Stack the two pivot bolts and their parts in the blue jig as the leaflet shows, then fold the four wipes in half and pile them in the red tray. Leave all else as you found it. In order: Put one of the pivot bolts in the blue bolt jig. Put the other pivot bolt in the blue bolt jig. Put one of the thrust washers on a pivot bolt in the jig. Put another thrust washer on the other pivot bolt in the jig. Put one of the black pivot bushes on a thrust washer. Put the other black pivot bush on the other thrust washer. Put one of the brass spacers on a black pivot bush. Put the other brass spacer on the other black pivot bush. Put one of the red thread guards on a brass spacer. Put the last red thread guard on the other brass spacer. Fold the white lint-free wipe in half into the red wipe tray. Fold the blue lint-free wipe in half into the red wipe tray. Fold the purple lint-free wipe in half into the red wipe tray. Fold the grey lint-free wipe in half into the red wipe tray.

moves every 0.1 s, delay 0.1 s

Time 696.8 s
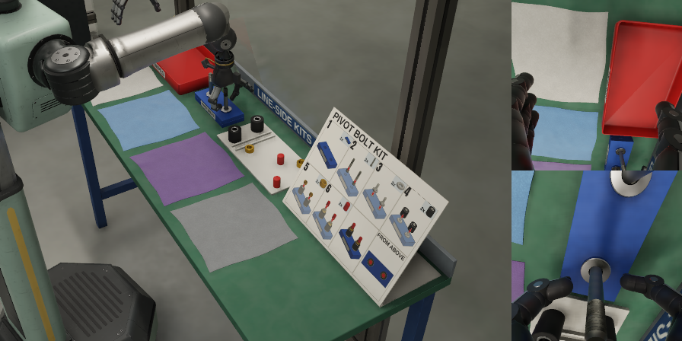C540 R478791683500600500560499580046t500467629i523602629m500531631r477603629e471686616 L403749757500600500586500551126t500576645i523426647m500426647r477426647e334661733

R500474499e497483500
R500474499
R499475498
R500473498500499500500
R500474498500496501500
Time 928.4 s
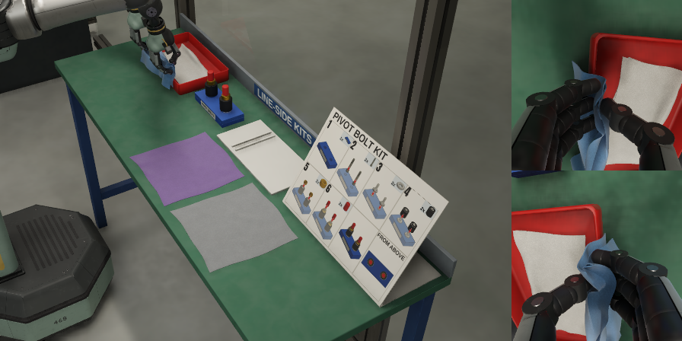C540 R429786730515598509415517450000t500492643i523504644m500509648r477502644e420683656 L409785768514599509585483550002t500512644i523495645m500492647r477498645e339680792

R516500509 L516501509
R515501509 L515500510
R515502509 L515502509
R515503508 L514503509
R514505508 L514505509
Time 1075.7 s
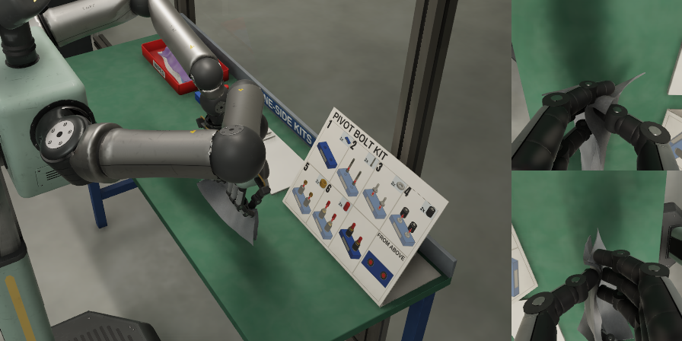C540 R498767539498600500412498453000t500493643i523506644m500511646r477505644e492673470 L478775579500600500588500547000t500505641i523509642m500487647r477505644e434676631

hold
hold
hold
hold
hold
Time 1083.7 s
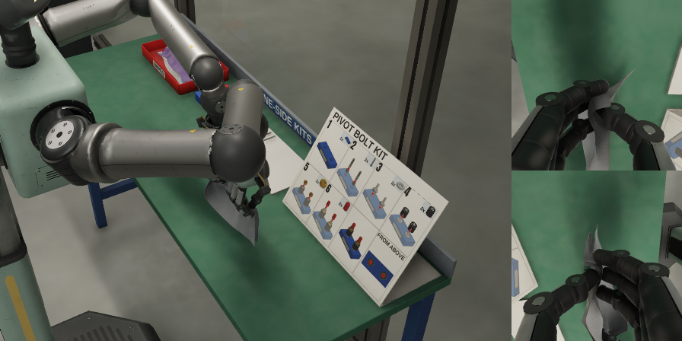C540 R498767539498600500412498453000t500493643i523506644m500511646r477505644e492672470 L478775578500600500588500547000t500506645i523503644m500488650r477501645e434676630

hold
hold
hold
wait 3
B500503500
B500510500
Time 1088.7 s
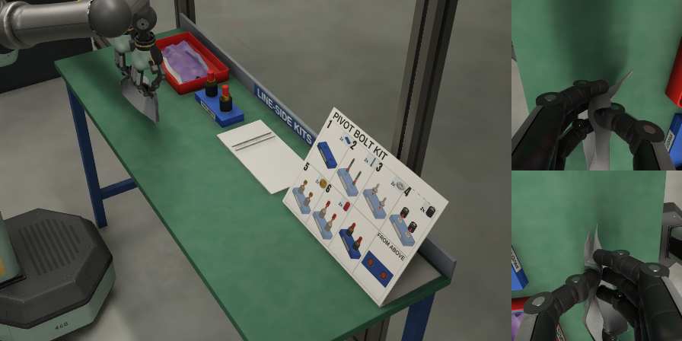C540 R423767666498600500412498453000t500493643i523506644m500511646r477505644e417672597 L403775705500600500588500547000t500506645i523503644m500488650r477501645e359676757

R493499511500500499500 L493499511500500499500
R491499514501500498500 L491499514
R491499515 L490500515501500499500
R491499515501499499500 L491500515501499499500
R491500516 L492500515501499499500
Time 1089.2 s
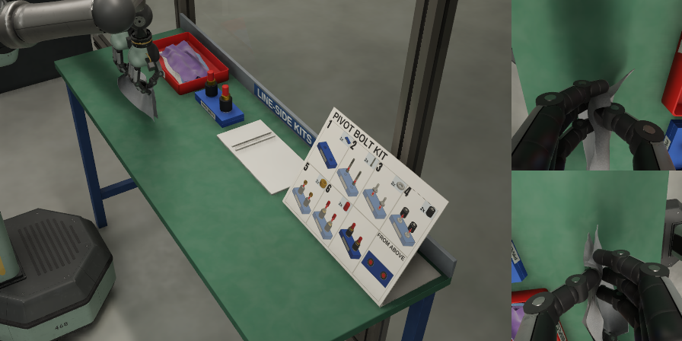C540 R420767671500600500412500453000t500493643i523506644m500511646r477505644e419671602 L400775711501600501588499547000t500506645i523503644m500488650r477501645e356675763

R491500517501500499500 L492500516501500499500
R492500518 L491500518501500499500
R491500518500500499500 L491501518500500499500
R491501518500500498500 L491501518500500499500
R492501519501499498500e502495521 L492501519501500499500
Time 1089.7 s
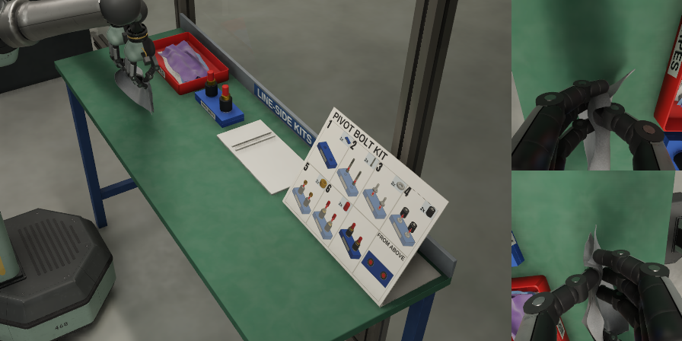C540 R416768680501600501412502453000t500493643i523506644m500511646r477505644e421671611 L396775719503600502588497547000t500505645i523503644m500488650r477501645e352675771

R493500520e502497520 L493501520501499499500
R493500520501500499500e502499521 L492502520501499499500
R492502520501500499500 L493502520501500498500
R493502521501500499500 L493501520
R493502521501500499500 L493502520
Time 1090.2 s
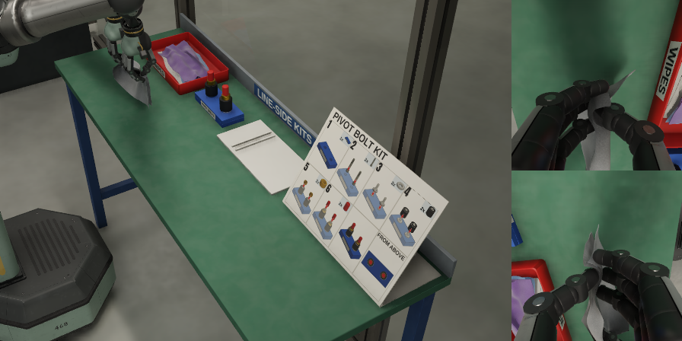C540 R412769691504600503412505452000t500493643i523506644m500511646r477505644e422669622 L393777730505600503588494548000t500505645i523503644m500488650r477502645e347675779

R494502522 L493503522500500499500
R494502523501500499500 L494503523e488500514
R495503524501500498500 L495504524501499499500e489499512
R496504525 L496505525
R498505525501499499500 L497506525501500499500
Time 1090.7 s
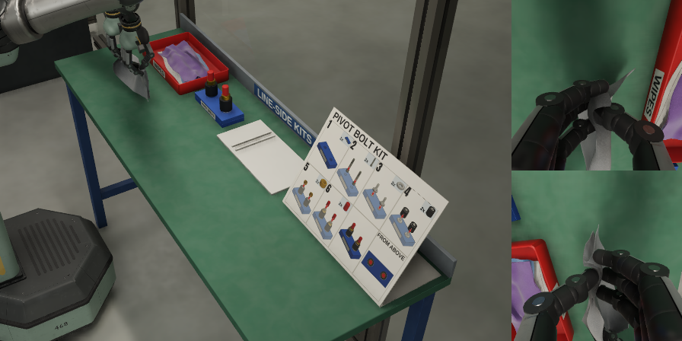C540 R410771703506600504412507452000t500493643i523506644m500511646r477505644e422670635 L391779742507600504587492548000t500505645i523503644m500488650r477502644e340674787

R500505524501499499500 L499507524501500498500
R503505521501500498500 L502507521
R505505518 L505506518
R508505515501500499500 L508505515501500499500
R512505512501500499500 L510504511
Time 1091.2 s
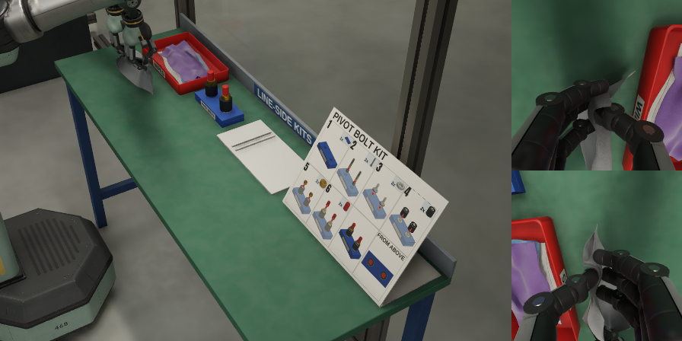C540 R411774716508600505413509452000t500493643i523506644m500511646r477505644e421673647 L391782755509599505587490548000t500505645i523503644m500488650r477502644e335677793

R515504511 L513504511501499498500
R516504511501500498500e498502510 L514505511
R517504511 L515505511
R517504512501499498500 L516503511501500499500
R517504510 L515502510501500498500
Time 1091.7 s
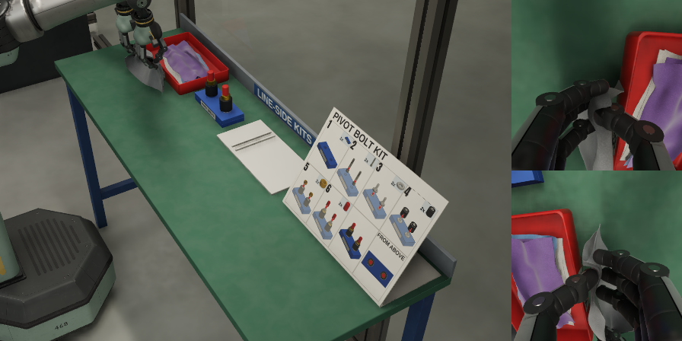C540 R419777723510599506413512452000t500493643i523506644m500511646r477505644e420674652 L399785761510599506587488549000t500505645i523503644m500488650r477502644e337679792

R516502509501500499500 L514501509
R515501508501500499500 L513501508
R515501508501500498500 L512500507501500499500
R514501508 L512500507501499498500
R514501508501500498500 L513500508e506501494
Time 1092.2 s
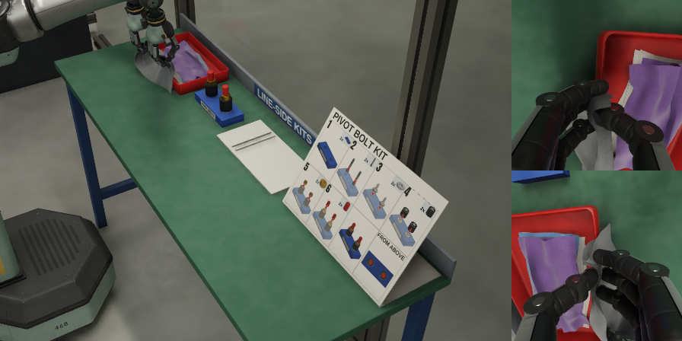C540 R428779729512599507414514451000t500493643i523506644m500511646r477505644e419677656 L407786766512599507586486548000t500505645i523503644m500487650r477502644e339681790

R513501507 L512501507501500498500
R513501506501500499500 L512500507
R512500506501500499500 L510501506
R510499506 L509501506501499498500
R506499504501499499500 L505501504
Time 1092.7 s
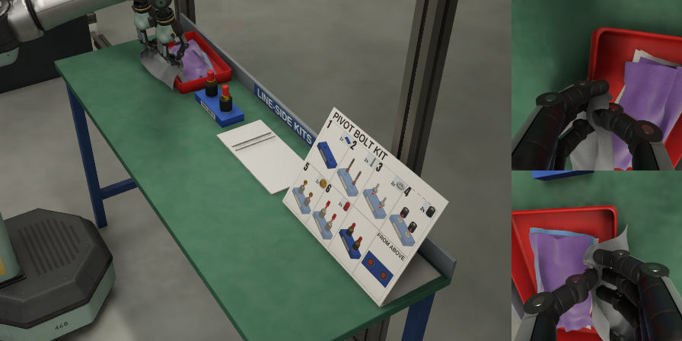C540 R436780733514599508414516451000t500493643i523506644m500511646r477505644e419678659 L413786770514599508586484549000t500504645i523503644m500486650r477502644e342681788

hold
R500499499500500499500 L500501500
hold
R499499499
hold
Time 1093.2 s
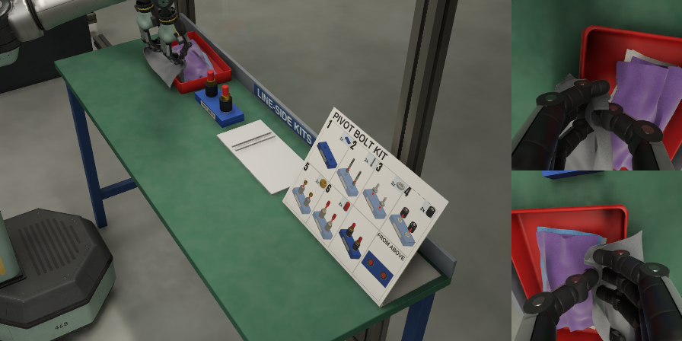C540 R438780734515598509415517451000t500493643i523506644m500511646r477505644e418678660 L415786771515598509585482549000t500504645i523504643m500487650r477501645e342681787

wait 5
R499497500 L498497500
R500496500 L498494501
R501496501 L499493501
R502497501 L501494501
R505498503 L504496503
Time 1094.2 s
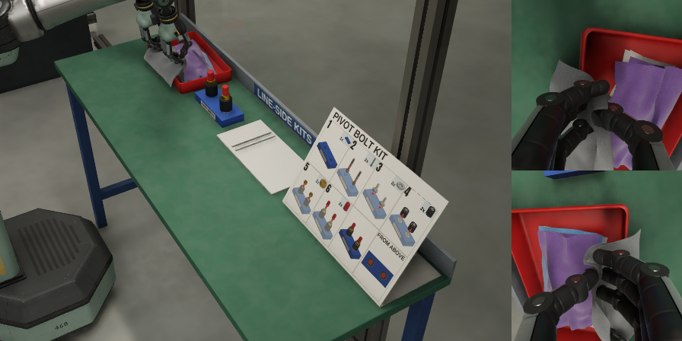C540 R438779734515598509415517451000t500493643i523506644m500511646r477505644e418678660 L415785771515598509585482549000t500504645i523504643m500486650r477502644e341680788

R509500505 L507498505
R511502507 L510501507
R513503508 L513503509
R515505508 L514504509
R514506508 L514504509
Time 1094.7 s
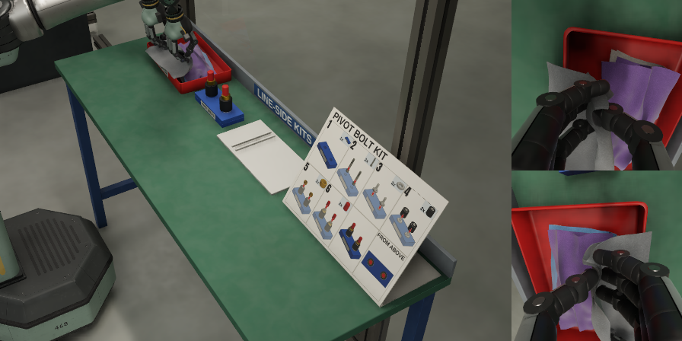C540 R443779738515599509415517451000t500493643i523506644m500511646r477505644e417680664 L420785775515598509585482549000t500504645i523504643m500486650r477502644e344682785

R514507508 L514505509
R513508508 L514505509
R513509507 L514504509
R513510507 L514504509
R512511507 L512503509
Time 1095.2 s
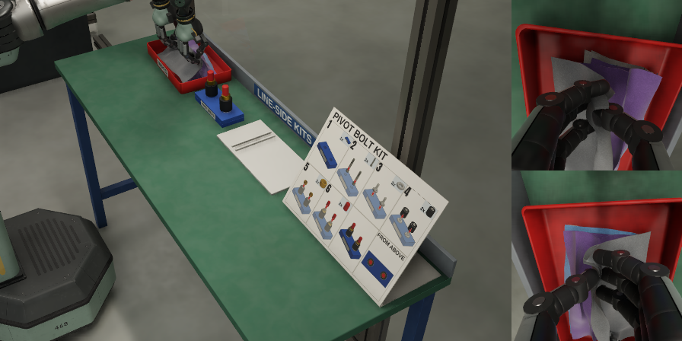C540 R451784743515599509415517451000t500493643i523506644m500511646r477505644e414685671 L429788780515598509585483549000t500504645i523504643m500486650r477502644e349686779

R511511506 L511501508
R509511505 L510500507
R507509504 L508500506
R506507502 L506500504
R505505501 L504499502
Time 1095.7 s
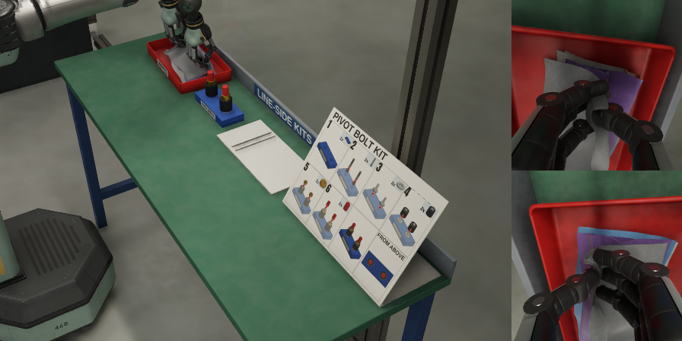C540 R457790747514599509415517451000t500493643i523506644m500511646r477505644e409693679 L435789784515598509585483549000t500504645i523504643m500486650r477502644e354691773

R502504500 L502499501
R501502499 L501499501
hold
hold
R498499498
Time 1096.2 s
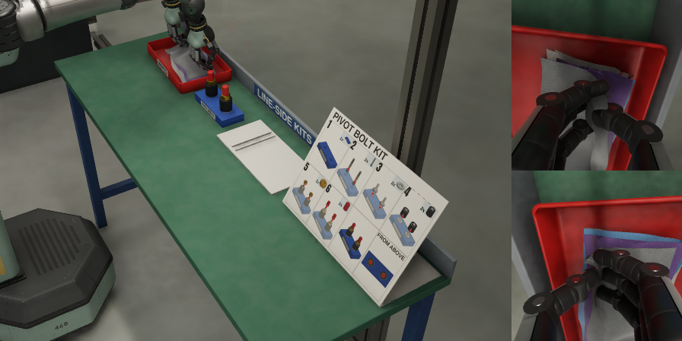C540 R460792748515598509415517451000t500493643i523506644m500511646r477505644e407696682 L437789785515598509585482549000t500504645i523504643m500486650r477502644e355692771

L498498500
Rt500507497r500499500 Lt500487493r500503499
Rt500502499i500503501m500497499r500503501 Lt500495495i500494501m500513494r500497500
Rt500492501i500510502m500504500r500511502 Lt500509499i500483503m500501496r500486502
Rt500485502i500515502m500509500r500515502 Lt500518501i500479503m500493497r500480502
Rt500484502m500510500r500513501 Lt500519502i500481502m500491498r500481502
Rt500490502 Lt500514501
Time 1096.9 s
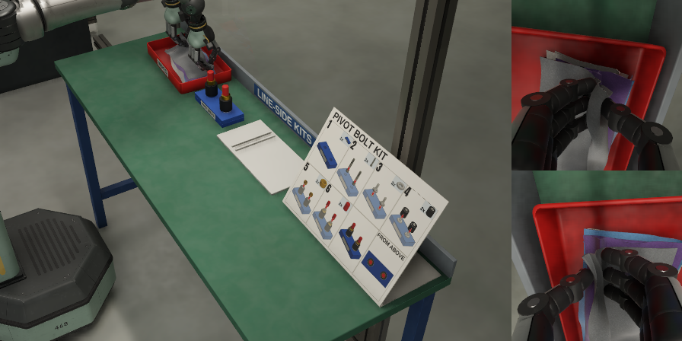C540 R460792748515598509415517451014t500485644i523516646m500516646r477516646e407696682 L437789786515598509585482549011t500514644i523487646m500485647r477487646e355692771

Lt500507500
Rt500498500 Lt500502500
hold
R498500498 L499500499
hold
R499500499 L501500500
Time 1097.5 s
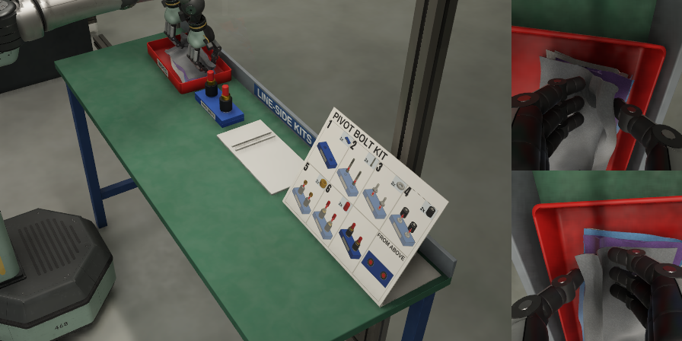C540 R460793748515598509415517451027t500477645i523521646m500521646r477521646e407696682 L437789785515598509585482549027t500523645i523479647m500479647r477479647e355692770

L502499502
R499499499 L503499502
R501498499 L504498502
R502496500 L504498502
R502494500 L503497503e507515483
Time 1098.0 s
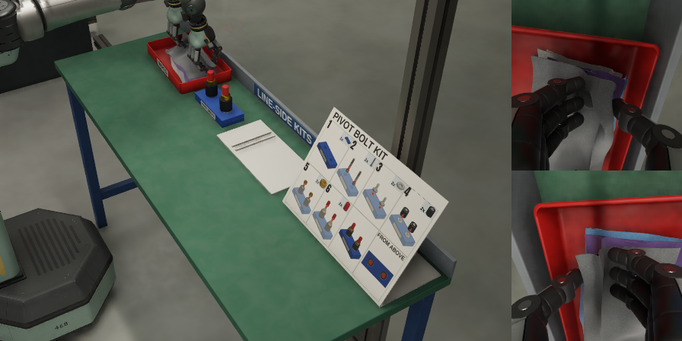C540 R460793748515598509415517451027t500477645i523521646m500521646r477521646e406697683 L440789787515598509585482549027t500523645i523479647m500479647r477479647e357695767

R501492500 L503495502
R500490499 L501493501
R499488498 L500491500
R498486497 L499488500
R496484497 L497486499
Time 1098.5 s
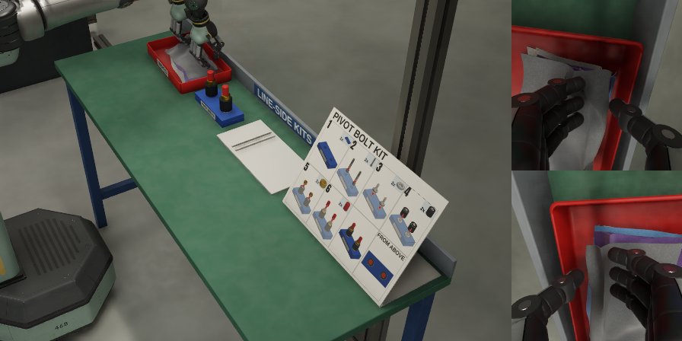C540 R462789749515598509415517451027t500477645i523521646m500521646r477521646e405696685 L443787788515598509585482549027t500523645i523479647m500478647r477479647e359697761

R495482496 L495484498
R493482495 L492482497
R492480494 L489480495
R489480493500500501500 L485480493
R487480491 L483480492
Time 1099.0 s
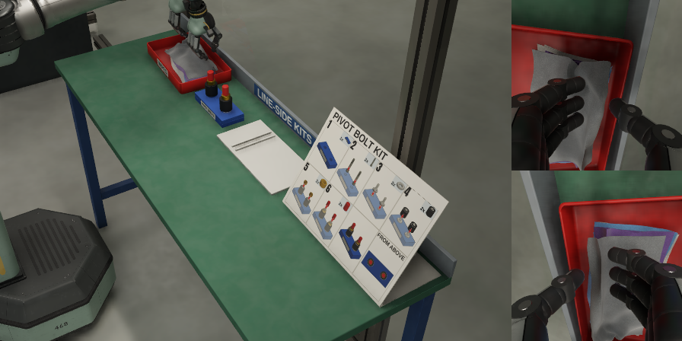C540 R460780748515598509415518451027t500477645i523521646m500521646r477521646e408688680 L441778787515598509585482549027t500523645i523479647m500478647r477479647e357689767

R484481491 L482482490
R483483490 L481484489
R483487489 L480486489
R484489490e506494487 L481489489
R485492492e505498490 L484493491
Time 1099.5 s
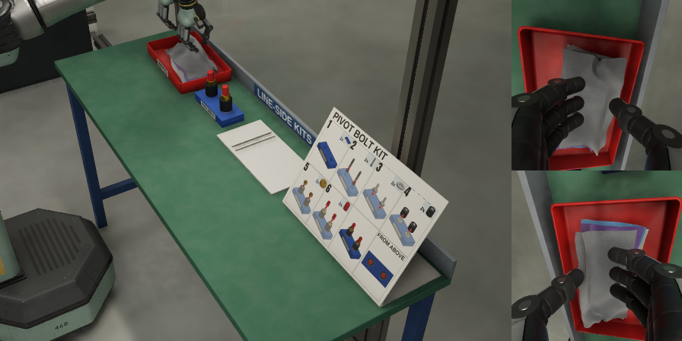C540 R452770743515598509415517451027t500477645i523521646m500521646r477521646e413678670 L432769782516598510585482549027t500523645i523479647m500478647r477479647e348679779

R488495493500500500500 L488495493
R493498495 L493498495
R497499498 L497499498
hold
hold
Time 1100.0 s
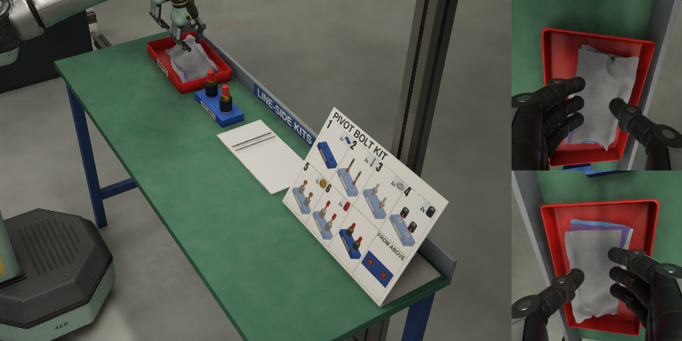C540 R448768741515598509415517451027t500477645i523521646m500521646r477521646e415677666 L427767779515598509585482549027t500523645i523479647m500478647r477479647e345676782

hold
hold
hold
R499500498 L499500498
hold
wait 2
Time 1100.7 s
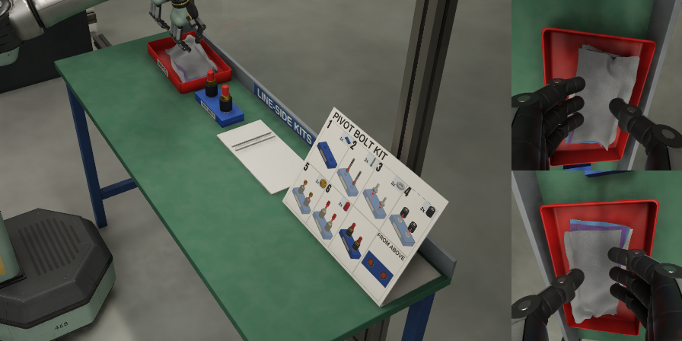C540 R448769741515599509415517451027t500477645i523521646m500521646r477521646e415677665 L427767779515598509585482549027t500523645i523479647m500478647r477479647e345676782

L497499502t500503500i500497500m500497500r500497500
L496499504t500507500i500493500m500494500r500493500
L495499508t500510500i500490500m500491500r500490500
L493500510t500511500i500489500m500489500r500489500
L491500515t500512500i500489500m500488500r500489500
L489500519t500512500i500488500m500488500r500488500
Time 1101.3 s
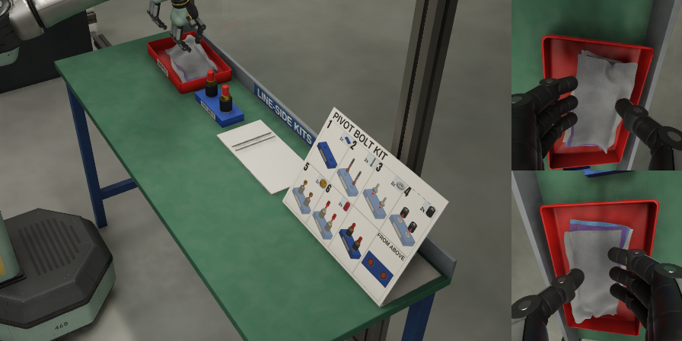C540 R448769741515599509415517451027t500477645i523521646m500521646r477521646e415677665 L426767782515598509585482549041t500530645i523471647m500472647r477471647e343676784

L489501520t500513500i500488500m500488500r500488500
L489502519t500513500i500488500m500489500r500488500
L489503519m500492500
L489504519
L489505518
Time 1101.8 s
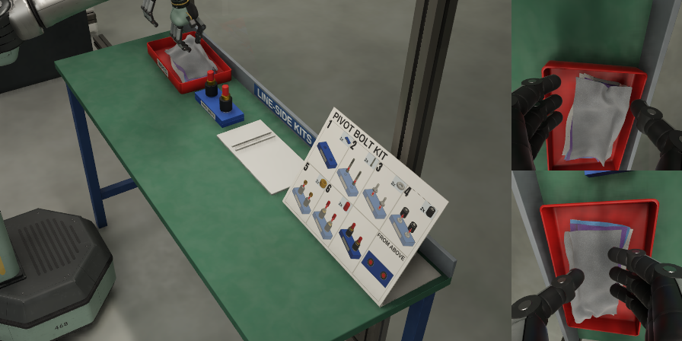C540 R448769741515599509415517451027t500477645i523521646m500521646r477521646e415677665 L421768792515598509585482549075t500547645i523454647m500454647r477454647e338677790

L490506517
L490508518
L490508517
L490509517
L491509516
